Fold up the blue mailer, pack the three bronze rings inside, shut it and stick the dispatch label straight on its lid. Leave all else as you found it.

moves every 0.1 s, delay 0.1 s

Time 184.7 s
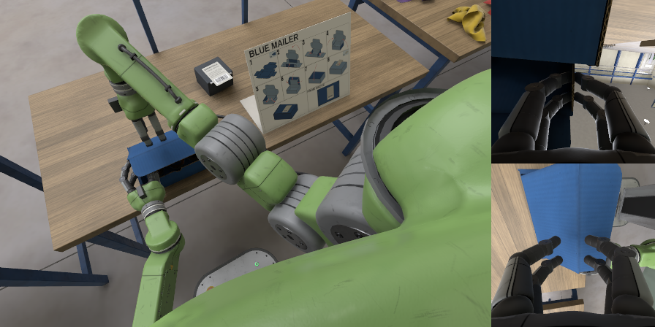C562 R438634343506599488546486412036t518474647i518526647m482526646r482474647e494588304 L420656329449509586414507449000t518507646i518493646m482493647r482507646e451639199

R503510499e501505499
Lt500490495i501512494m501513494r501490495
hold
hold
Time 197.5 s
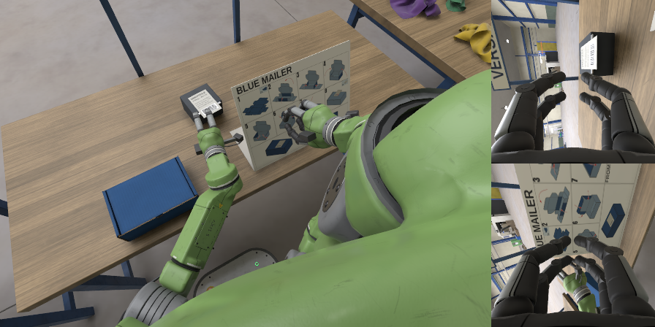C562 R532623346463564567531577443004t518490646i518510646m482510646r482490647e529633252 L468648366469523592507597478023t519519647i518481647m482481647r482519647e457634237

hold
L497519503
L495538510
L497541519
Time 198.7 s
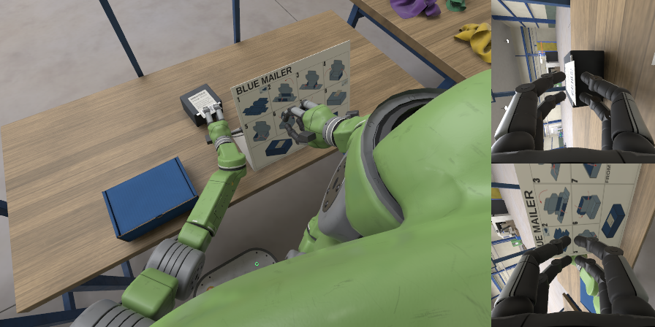C562 R532623346463564567531577443004t518490646i518510646m482510646r482490647e529633252 L471665386469522592507597479023t519519647i518481647m482481647r482519647e465630259

hold
hold
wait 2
L499499499
L499499500
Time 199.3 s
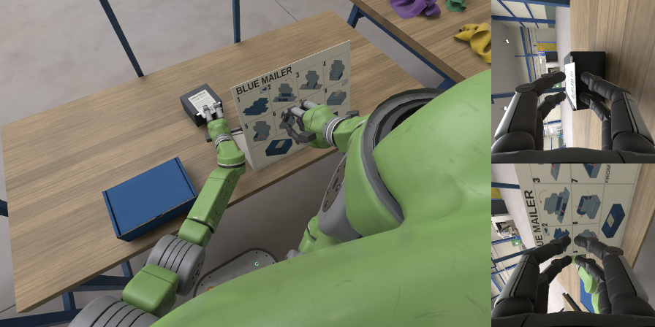C562 R532623346463564567531577443004t518490646i518510646m482510646r482490647e529633252 L471665387469523592507597479023t519519647i518481647m482481647r482519647e465630260

hold
hold
hold
Lt500494500i500506500m500506500r500495500
hold
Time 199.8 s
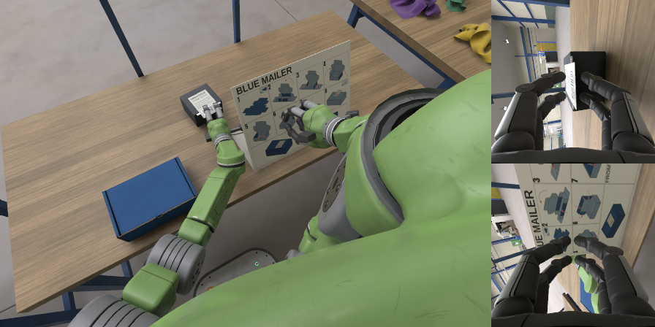C562 R532623346463564567531577443004t518490646i518510646m482510646r482490647e529633252 L471665388469523592507597479021t519518647i518481647m482482647r482518647e465630260

Lt500494500i500506500m500506500r500495500
Lt500494500i500506500m500506500r500495500
Lt500494500i500506500m500506500r500495500
Lt500494500i500506500m500506500r500495500
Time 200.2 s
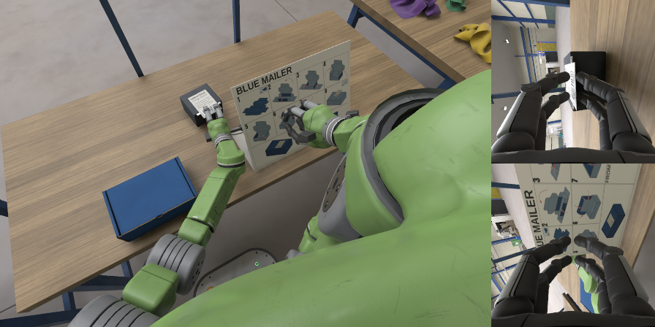C562 R532623346463564567531577443004t518490646i518510646m482510646r482490647e529633252 L471665388469523592507597479005t519509647i518489647m482489647r482512647e465630260

Lt500495500i500506500m500506500r500495500
Li500505500m500505500r500495500
Lt500498499i500503499m500502499r500499500
Lt500494497i500507496m500507496r500495497
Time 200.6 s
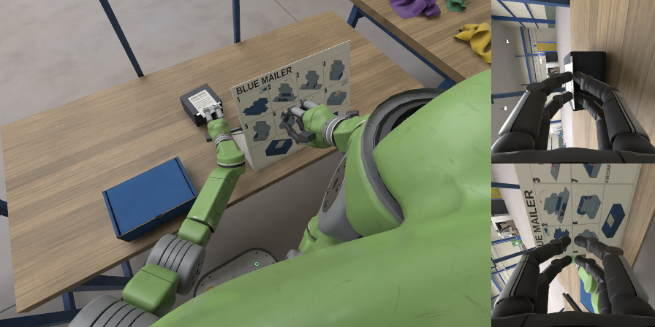C562 R532623346463564567531577443004t518490646i518510646m482510646r482490647e529633252 L471665388469522592507597479000t519507648i518492648m482493648r482508647e465630260

L500498499t500491495i500512494m500511494r500491495
L501496497
L503494495i500511495
L504492493t500493497m500509496
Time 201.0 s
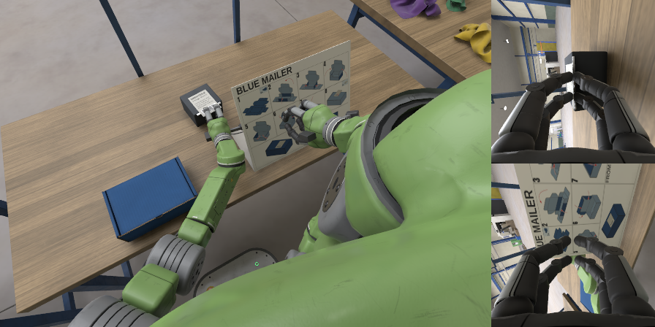C562 R532623346463564567531577443004t518490646i518510646m482510646r482490647e529633251 L471664387469523592507597479000t519505646i518493647m482494646r482506646e465630259

L502487490
L497482486
L489476479499501500500
L479466472498504500500
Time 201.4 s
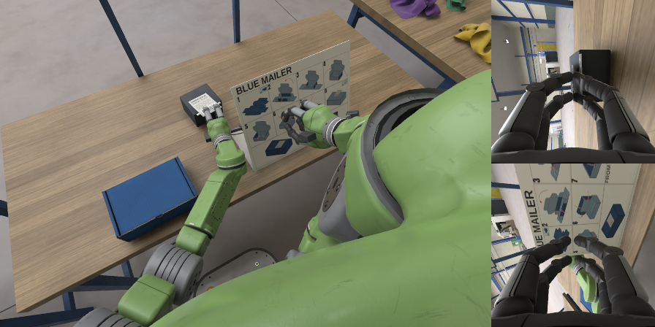C562 R532623346463564567531577443004t518490646i518510646m482510646r482490647e529633252 L471659383469523592507597478000t519505646i518493647m482494646r482506646e463631256

L476455462497507500500
L480448452496507498500
L488456457497505498500
L496477477
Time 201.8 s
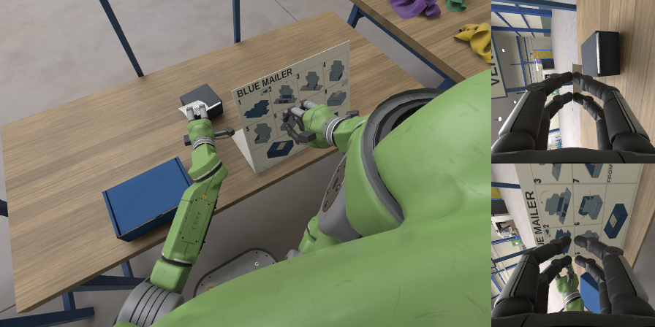C562 R532623346463564567531577443004t518490646i518510646m482510646r482490647e529633252 L463641367478528593507596472000t519505646i518493647m482494646r482506646e456632238

L499494494
L500500502500500500500
hold
L500500500
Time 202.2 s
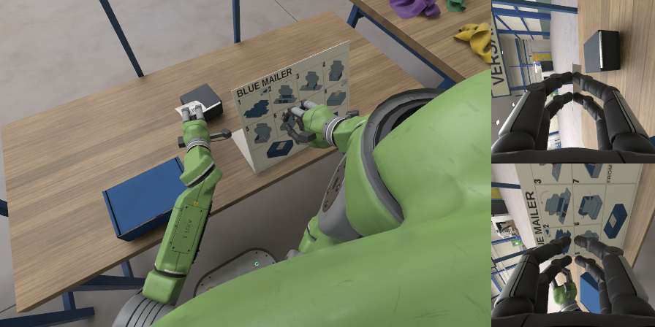C562 R532623346463564567531577443004t518490646i518510646m482510646r482490647e529633252 L462638364479529593506596472000t519505646i518493647m482494646r482506646e454631232

hold
hold
L500500498
hold
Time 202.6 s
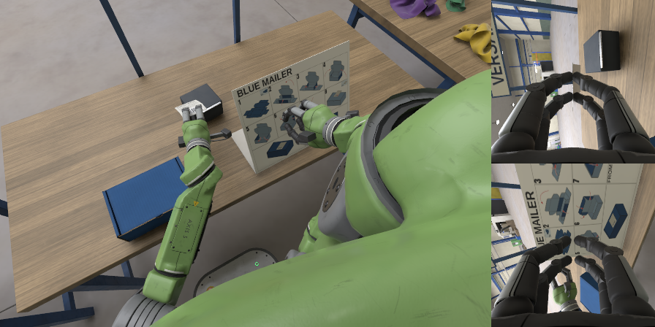C562 R532623346463564567531577444004t518490646i518510646m482510646r482490647e529633252 L463638364479529593507596472000t519505646i518493647m482494646r482506646e454631233

hold
L500499499
hold
hold
B496505500
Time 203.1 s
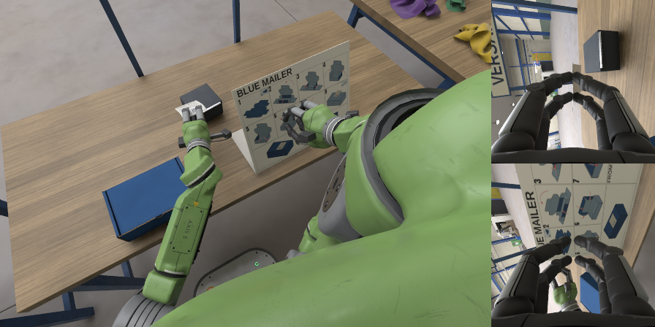C562 R532623346463564567531577443004t518490646i518510646m482510646r482490647e529633252 L463638364479529593507596472000t519505646i518493647m482494646r482506646e454631232

B489515500
B480526500
Li500511495r500493498 B472536500
B466544500
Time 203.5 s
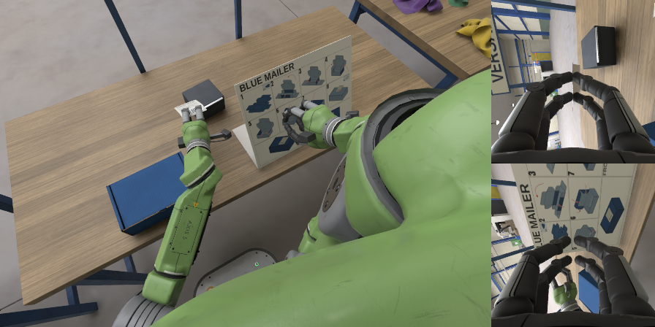C563 R531623344463565567531576443004t518490646i518510646m482510646r482490647e528633249 L462639362479529593506596471000t519505646i518493647m482494646r482507646e453631229

B462550500
B460552499
B460552499
B462551500
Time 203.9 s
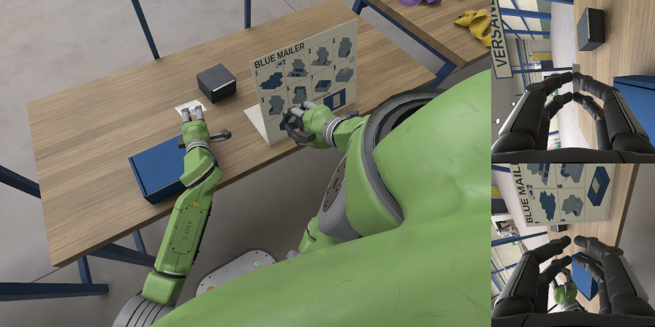C562 R532622346463564567531577444004t518490646i518510646m482510646r482490647e529633253 L463638364479529593507596472000t519505646i518493647m482494646r482506646e454631233

B465546500
B470539500
B477530500
B485520500
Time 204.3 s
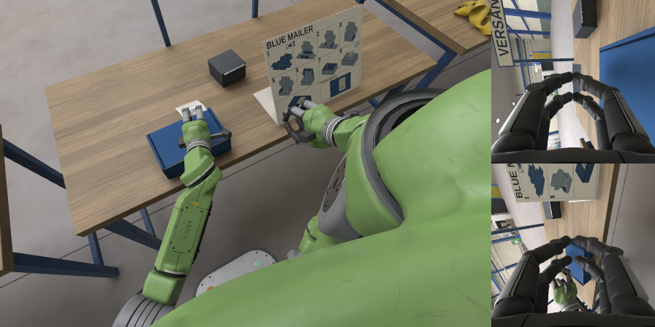C562 R532622346464564568531577444004t518490646i518510646m482510646r482490647e530633254 L463638365479529594507596472000t519505646i518493647m482494646r482506646e455631234

B493509500
hold
hold
hold
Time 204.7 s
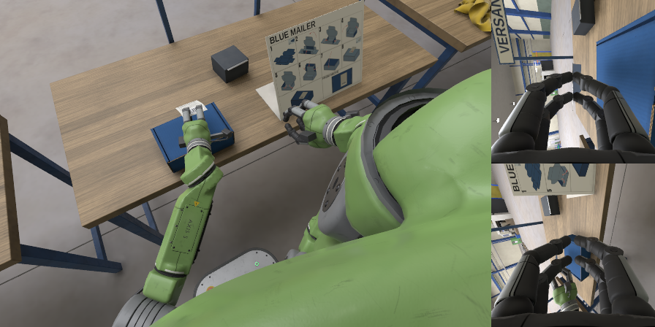C562 R532623346463564567531577443004t518490646i518510646m482510646r482490647e529633252 L463638364479529593506596472000t519505646i518493647m482494646r482506646e454631232

hold
hold
R503503523498492506500 L497519495
R503509549495485510500 L496538496500499500500
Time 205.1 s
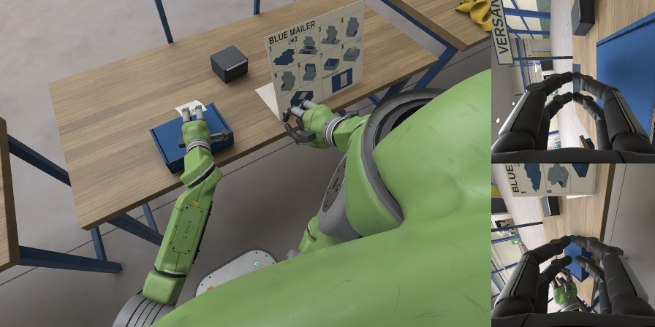C562 R532623346462564567531577444004t518490646i518510646m482510646r482490647e529633252 L463638364479529593507596472000t519505646i518493647m482494646r482506646e454631233

R482513553490486505500 L498534499
R453516539486491496500 L501514502
R436515527484496489500
R433512521485499487500
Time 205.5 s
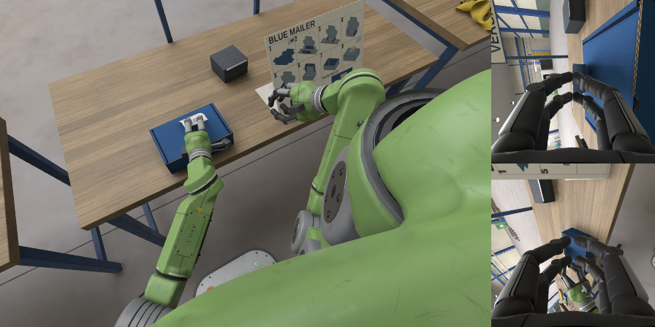C563 R517630365452575546540565435004t518490646i518510646m482510646r482490647e538632277 L461650363478529593507596471000t519505646i518493647m482494646r482506646e453633230

R433511520486500486500
R435512521486501486500
R434512522485502486500
R431512519485503486500
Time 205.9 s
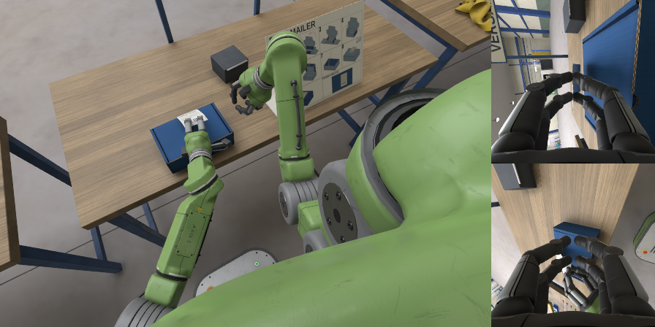C562 R492636375468591528550541423004t518490646i518510646m482510646r482490647e529624298 L462649363478529593507596472000t519505646i518493647m482494646r482506646e453633231

R430511513485503485500 L500499499
R430509506486504484500
R430508500486504483500
R435506495487504484500
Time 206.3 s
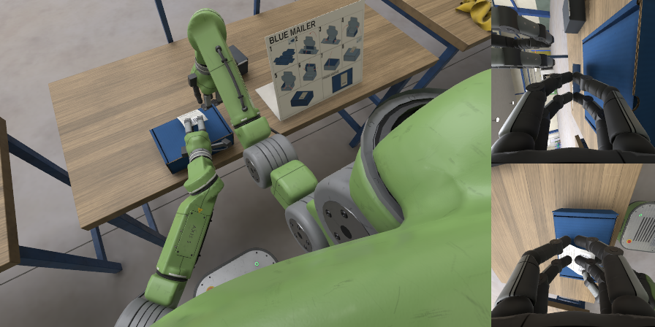C562 R464641379491599508552511415004t518490646i518510646m482510646r482490647e508608314 L462649363478529593507596472000t519505646i518493647m482494646r482506646e453633230

R458503494492502490500
R483500496
hold
hold
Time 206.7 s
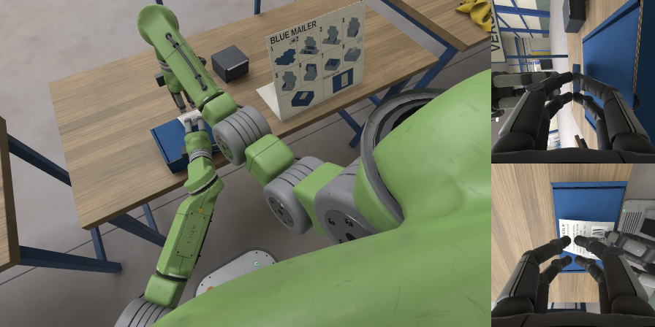C562 R454642377501600500551500414004t518490646i518510646m482510646r482490647e500600318 L462649363478529593507596472000t519505646i518493647m482494646r482506646e454633230

hold
hold
R500500500 L499500501
R500499501 L499500502
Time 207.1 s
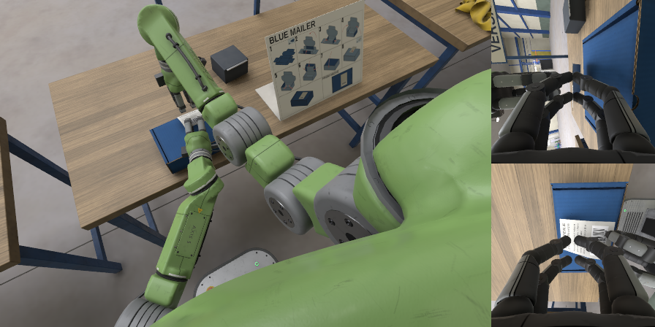C562 R454642377500600500551500414004t518490646i518510646m482510646r482490647e499601318 L462649363478529593507596472000t519505646i518493647m482494646r482506646e454633231

hold
hold
hold
R501499499
